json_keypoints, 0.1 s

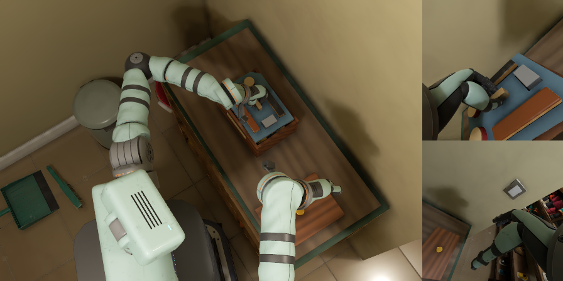R 475 -1 470, 0 0 -100, 100 0 0, 81, tips 13 -10 103, 18 89 104, 3 90 105. L 446 387 158, 0 0 -100, -94 -35 0, 9, tips 12 -27 104, 18 -48 105, 4 -50 105. Base. Camera 273 -203 1615, 0 33 -95, 97 -24 -8
{"right": {"points": [474.2, -1.1, 590.3, 424.3, -0.9, 470.1, 524.9, -1.3, 470.4], "thumb": [12.6, -10.3, 103.3], "index": [17.8, 89.0, 104.3], "middle": [3.4, 89.6, 105.3]}, "left": {"points": [445.5, 386.8, 278.2, 432.1, 381.4, 158.2, 459.5, 391.8, 158.2], "thumb": [12.3, -27.2, 104.1], "index": [18.3, -48.5, 105.0], "middle": [3.6, -49.6, 105.0]}, "base": [0.0, 0.0, 0.000]}

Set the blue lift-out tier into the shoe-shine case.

{"right": {"points": [475.1, -1.8, 589.9, 425.2, -1.5, 469.7, 525.8, -1.9, 470.0]}, "left": {"points": [446.4, 389.4, 265.8, 437.7, 383.5, 145.9, 456.1, 391.1, 145.8], "thumb": [13.8, -41.2, 99.5], "index": [17.4, -39.0, 101.2], "middle": [3.8, -45.1, 103.1]}, "base": [0.1, 0.0, 0.000]}
